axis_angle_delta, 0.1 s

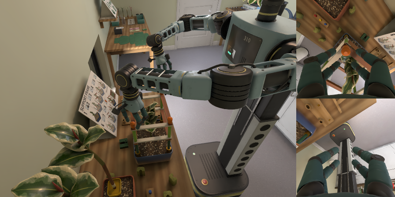R 368 -263 291, -32 17 -93, -51 -86 2, 31, tips 18 -23 131, 19 24 131, -19 24 131, -19 -23 131. L 590 133 328, -1 2 -100, 64 -77 -2, 45, tips 19 31 131, 19 -30 131, -19 -22 130, -19 22 130. Base. Camera 564 592 834, -6 -76 -65, -99 12 -6

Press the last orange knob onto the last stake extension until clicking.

right position: 0.0 0.0 0.0; rotation: -1.00 0.08 0.02 0.1; index: 0.0 0.0 0.0; middle: 0.0 0.0 0.0; ring: 0.0 0.0 0.0
left position: -0.2 0.3 2.9; gripper: 6.0; thumb: 0.0 0.7 0.0; index: 0.0 -0.8 0.1; middle: 0.0 -1.4 0.1; ring: 0.0 1.4 0.1
base: 0.0 0.0 0.0
